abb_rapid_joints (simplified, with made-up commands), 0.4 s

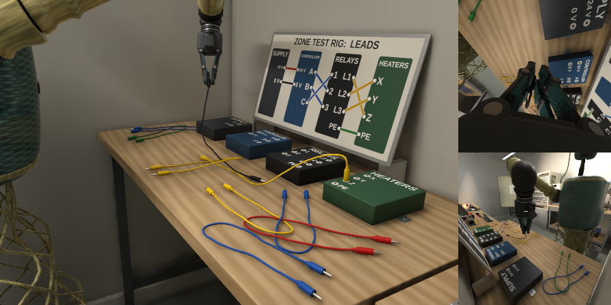R joints 117 8 64 86 121 92 4, 716 81 1070, -17 -29 -94, 89 -46 -1, 11. Torso joints 652. Base. Camera 195 -1133 1230, 42 86 -30, 90 -44 0
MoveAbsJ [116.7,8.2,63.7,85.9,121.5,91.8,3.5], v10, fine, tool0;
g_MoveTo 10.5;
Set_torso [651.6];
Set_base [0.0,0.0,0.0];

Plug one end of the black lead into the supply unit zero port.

MoveAbsJ [111.6,-4.9,59.1,68.1,110.5,100.2,-23.4], v300, fine, tool0;
g_MoveTo 0.0;
